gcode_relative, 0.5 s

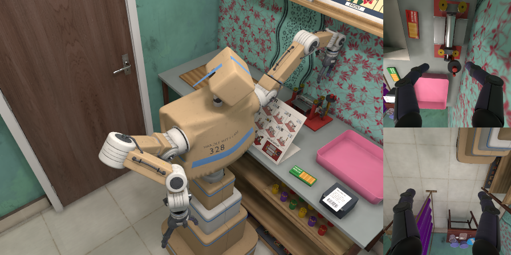R 274 -383 229, 0 0 -100, 0 100 0, 126, tips 0 -74 146, 0 74 147. L 35 763 303, 0 0 -100, -10 99 0, 75, tips 0 46 146, 0 -45 147. Base. Camera 779 -690 1345, -58 42 -69, 60 80 -2

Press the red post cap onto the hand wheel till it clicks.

M2
